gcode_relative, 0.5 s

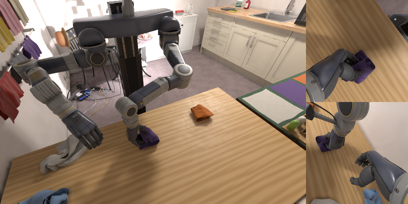R 428 -323 958, 0 0 -100, 81 58 0, 50, tips 15 14 124, 21 79 125, 4 80 125, -13 80 122, -28 82 109. L 422 -108 839, 1 69 -73, 0 73 69, 11, tips 16 -34 123, 21 -59 125, 4 -60 125, -12 -57 122, -28 -90 109. Base. Camera 840 -225 1449, -68 29 -67, 41 91 -3

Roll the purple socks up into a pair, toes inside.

T1 G91 G1 X-0.2 Y-0.3 Z0.0 A0.0 B0.0 C0.0 S50.5
T2 G91 G1 X0.1 Y-9.3 Z-11.6 A9.3 B0.0 C-0.1 S0.0
